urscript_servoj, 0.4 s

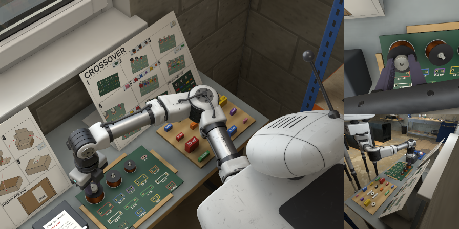R joints 25 96 -87 107 97 -91 67, 662 233 829, 0 0 -100, 27 -96 0, 26. Torso joints 518. Base. Camera -130 546 2180, 50 -39 -77, -61 -79 0
servoj([0.4345, 1.6829, -1.5134, 1.8657, 1.6948, -1.5934, 1.1656])
rq_move(195)
set_torso([0.518])
set_base([0.000, 0.000, 0.0000])

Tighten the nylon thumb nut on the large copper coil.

servoj([0.4363, 1.7305, -1.5440, 1.8667, 1.7321, -1.5501, 2.0767])
rq_move(216)
set_base([0.000, 0.000, 0.0002])
